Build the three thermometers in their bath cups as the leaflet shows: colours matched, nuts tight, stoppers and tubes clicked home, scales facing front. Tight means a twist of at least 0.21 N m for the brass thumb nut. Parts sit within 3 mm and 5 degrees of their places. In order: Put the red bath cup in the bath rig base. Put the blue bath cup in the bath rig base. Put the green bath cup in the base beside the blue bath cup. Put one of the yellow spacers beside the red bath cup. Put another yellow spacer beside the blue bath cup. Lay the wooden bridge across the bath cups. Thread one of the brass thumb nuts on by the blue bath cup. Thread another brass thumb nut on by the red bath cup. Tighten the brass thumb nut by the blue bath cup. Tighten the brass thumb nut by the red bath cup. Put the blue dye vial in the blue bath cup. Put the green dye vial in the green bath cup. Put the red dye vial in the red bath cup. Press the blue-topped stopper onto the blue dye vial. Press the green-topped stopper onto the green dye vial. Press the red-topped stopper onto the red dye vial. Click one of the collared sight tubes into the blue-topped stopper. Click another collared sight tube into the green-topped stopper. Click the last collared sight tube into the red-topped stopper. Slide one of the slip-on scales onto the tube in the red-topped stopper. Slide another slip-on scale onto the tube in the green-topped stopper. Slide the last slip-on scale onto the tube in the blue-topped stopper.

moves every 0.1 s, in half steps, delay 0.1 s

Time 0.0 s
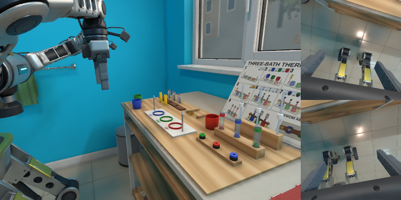C515 R462524382500600500539500408110e454480311 L439527458500600500539500408110e390487509

hold
R500494500 L500494500
R500480500e500482500 L500480500e500482500
R500464500e500464500 L500464500e500464500
R500456500e500456500 L500456500e500456500
R500458500e500458500 L500458500e500458500
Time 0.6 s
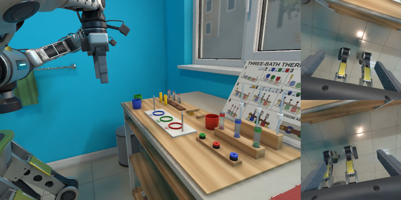C515 R462518382500600500539500408110e454476312 L439521458500600500539500408110e390483509

R500468500e500462500 L500468500e500462500
R500484500e500478500 L500484500
hold
L500500500
hold
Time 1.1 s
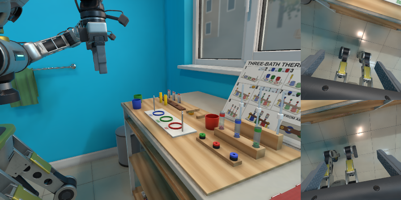C515 R462513382500600500539500408110e454469311 L439516458500600500539500408110e390475509

hold
hold
B502500494
B506500483
B512500469
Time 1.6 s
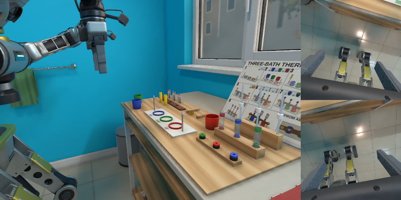C515 R462513381500600500538500408110e454469311 L440515457500600500538500408110e391475509

B517499455
R502500498 B521499444
L502500498 B524499436
L502500498 B526498430
B527498427
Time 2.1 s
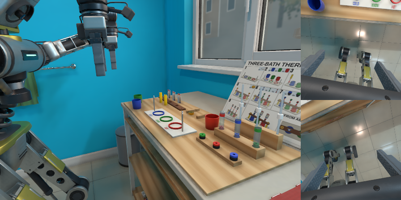C515 R468513365500600500519500402110e447469299 L462515444500600500519500402110e420475505

B527498427
B525498431
B523499437
B520499446
B516499457
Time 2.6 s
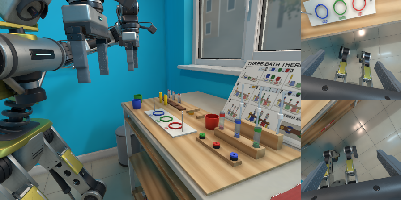C515 R471513342500600500493500400110e433469283 L485515420500600500493500400110e462475489

B511499469
B505500483
R501500504 L498500502 B503500499
B507500516
L500500502 B514501532
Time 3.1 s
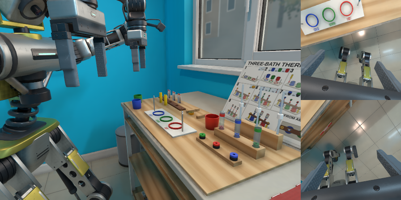C515 R471513336500600500486500401110e427469279 L490515412500600500486500401110e475475481

L502502502 B522501546
R502500502 L501500504 B528501557
B532502564
B533502568
R500500502 B532502568
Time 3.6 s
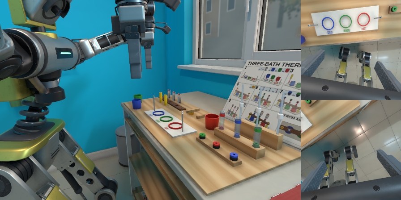C515 R496513353500600500506500400110e460469287 L499515432500600500506500400110e471475494

B530502564
B526502556
B521501544
B514500530
L500500498 B506500514
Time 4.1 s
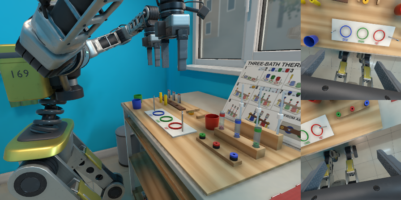C515 R517513375500600500527500404110e498469305 L504515453500600500527500404110e462475509

R497498497
hold
R500500498 L500500498
hold
hold
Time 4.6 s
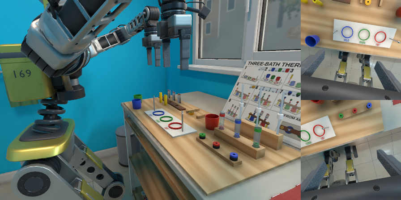C515 R518513376500600500528500404110e502469307 L504515454500600500528500404110e461476511

hold
R510512510500508500500 L491508514500496500500
R523524522500516500470 L480516531500494500500
R536538535500524500500 L468526552500490500500
R548552543500530500500 L457534566500486500500
R558564553500532500500 L448542581500486500500
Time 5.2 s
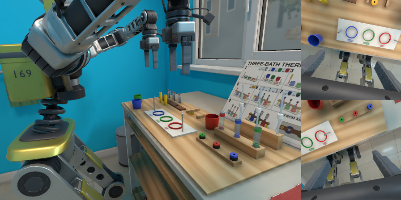C515 R523518381500600500518500402080e505470311 L500519461500600500533500406110e455478516

R566570561500534500500e539512565 L442546590500486500500
R569574563500536498500 L440548595500484502500
R569576563502536498500 L439548595500484502500
R569576563502536498500 L439548595500486502500
R569576563502536498500 L440546593500488500500
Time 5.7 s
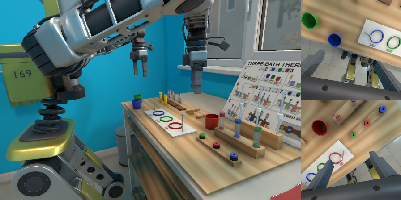C515 R540537397500600500485500401080e516475329 L484531485500600500546500411110e428489529

R569576563500534500500 L448542581500488500500
R566576560500532500500 L459534564502492502500
R556572549502526498500 L471522545502496502500
R541562536502518498500 L482514528
R525544523502510498500 L491506514
